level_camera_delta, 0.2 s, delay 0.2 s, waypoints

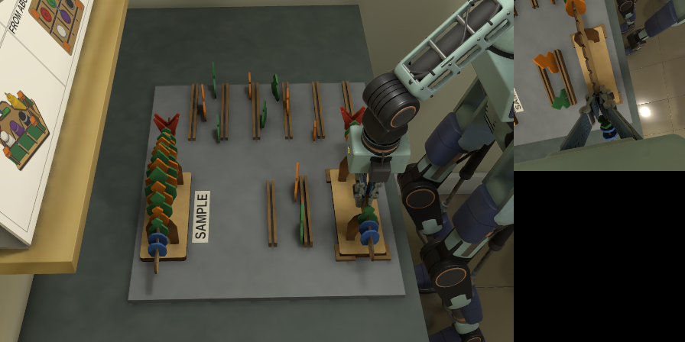R 190 981 881, -3 98 19, 100 2 1, 3. Base. Camera 1097, -1 72 70, 100 1 0

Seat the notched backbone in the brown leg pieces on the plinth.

R500512498504500501497 B500500500
